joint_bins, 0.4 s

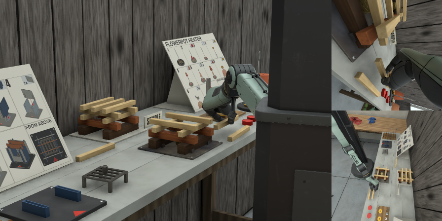R joints -30 20 84 0 -48 -59, 707 333 50, 68 -20 -70, 29 96 1, 3, tips 19 39 149, 21 70 150, 8 53 82, -13 49 72. Torso joints 670. Base. Camera -994 28 488, 93 28 -23, 29 -96 0

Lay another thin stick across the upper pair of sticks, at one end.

110 120 184 115 78 140 1 129 133 126 129 125 126 128 128 126 128 129 126 128 128 128 128
